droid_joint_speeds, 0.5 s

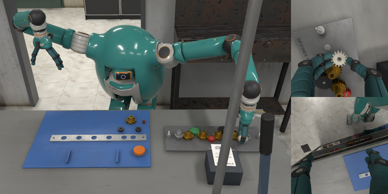R joints 138 111 -72 131 128 -108 -33, 301 -319 211, 0 0 -100, 0 100 0, 126, tips 0 -75 146, 12 74 147, -12 74 147. L joints 72 116 -63 84 -68 75 -13, 405 632 41, 4 4 -100, 100 -4 4, 32, tips 0 25 145, 12 -25 146, -12 -23 146. Torso joints 388. Base. Camera 1439 471 902, -80 -21 -56, -25 97 0

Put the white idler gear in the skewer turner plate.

[0.00, 0.00, 0.00, 0.00, 0.00, 0.00, 0.00, 0.00, 0.000, 0.000, 0.000, 0.000, 0.000, 0.000, 0.000, 0.000, 0.000, 0.01, 0.01, 0.03, -0.01, 0.00, 0.05, 0.00, 0.86, 0.000, 0.000, 0.000, 0.000, 0.000, 0.000, 0.000, 0.000, 0.000, 0.000, 0.000, 0.000, 0.000]
